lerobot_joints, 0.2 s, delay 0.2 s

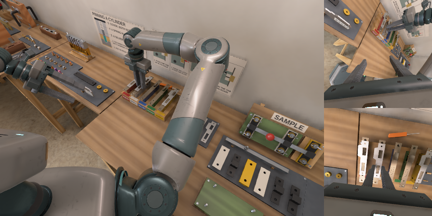R joints 117 33 -113 95 -68 81 95, 631 -191 935, 0 0 -100, -64 -77 0, 23. L joints 106 52 -84 122 -57 57 70, 484 70 1043, 1 -70 -71, 0 -71 70, 88. Torso joints 559. Base. Camera -21 -252 1537, 62 -5 -78, -9 -100 -1
{"right_j1.pos": 117.2, "right_j2.pos": 33.3, "right_j3.pos": -113.1, "right_j4.pos": 94.6, "right_j5.pos": -68.2, "right_j6.pos": 81.1, "right_j7.pos": 94.8, "right_grip.pos": 18, "left_j1.pos": 106.4, "left_j2.pos": 51.8, "left_j3.pos": -84.3, "left_j4.pos": 122.0, "left_j5.pos": -57.4, "left_j6.pos": 57.4, "left_j7.pos": 69.6, "left_grip.pos": 68, "t1.pos": 558.8, "forward.pos": 0.0, "left.pos": 0.0, "turn_left.pos": 0.0}

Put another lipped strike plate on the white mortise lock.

{"right_j1.pos": 116.9, "right_j2.pos": 33.4, "right_j3.pos": -113.2, "right_j4.pos": 94.9, "right_j5.pos": -68.5, "right_j6.pos": 80.8, "right_j7.pos": 94.9, "right_grip.pos": 15, "left_j1.pos": 106.4, "left_j2.pos": 51.8, "left_j3.pos": -84.3, "left_j4.pos": 122.0, "left_j5.pos": -57.4, "left_j6.pos": 57.4, "left_j7.pos": 69.6, "left_grip.pos": 68, "t1.pos": 558.8, "forward.pos": 0.0, "left.pos": 0.1, "turn_left.pos": 0.0}
